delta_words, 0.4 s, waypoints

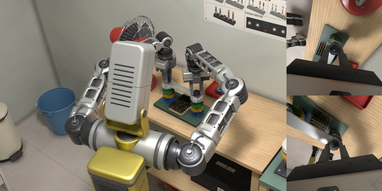R 111 1103 1388, 0 100 0, 100 0 1, 29. L -12 1103 1506, 0 100 0, 52 0 86, 29. Base. Camera 1247, -7 62 78, 99 11 0

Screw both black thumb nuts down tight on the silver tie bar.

R right 0 cw 54 close 28 L down 1 tipnear 1 cw 54 close 29 B500500500
